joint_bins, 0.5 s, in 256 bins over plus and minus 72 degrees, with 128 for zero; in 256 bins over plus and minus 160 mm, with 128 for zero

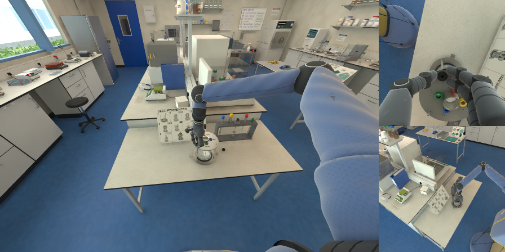R joints 97 34 -108 110 -75 1 152, 704 -133 1006, 0 0 -100, 97 23 0, 19, tips 0 -22 177, 15 18 177, -15 20 178. Torso joints 819. Base. Camera 142 -16 1644, 76 -9 -65, -12 -99 0

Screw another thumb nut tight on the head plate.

133 127 121 128 134 131 37 49 128 125 128 128 132 129 128 131 128 128 128 128 128
